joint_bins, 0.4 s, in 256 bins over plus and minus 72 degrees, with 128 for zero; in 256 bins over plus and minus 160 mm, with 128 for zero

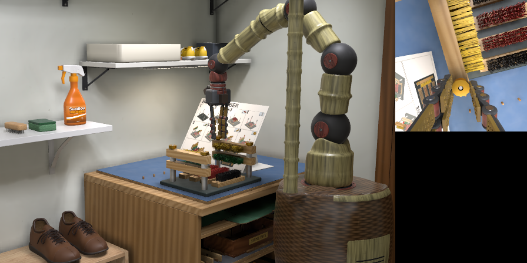R joints -23 -5 37 92 -1 56 -167, 495 197 178, 0 -1 -100, -18 98 -1, 28. Torso joints 190. Base. Camera -1406 1107 541, 91 -39 -17, -40 -92 1

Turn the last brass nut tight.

128 128 128 128 128 128 134 37 128 128 128 128
